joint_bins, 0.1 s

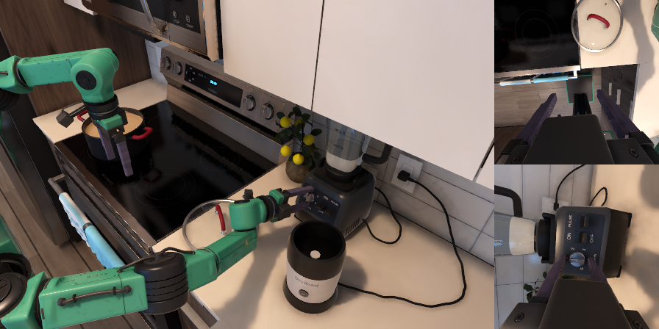R joints 91 35 -125 57 -1 -26 -151, 779 -278 129, 95 -14 -28, -28 0 -96, 44. L joints 142 17 -117 74 -41 98 -132, 390 12 305, 0 0 -100, 0 -100 0, 80. Torso joints 780. Camera 151 -705 824, 54 58 -61, 73 -69 -1

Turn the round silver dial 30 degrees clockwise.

128 127 128 128 128 127 128 140 128 128 128 128 128 128 128 255 128
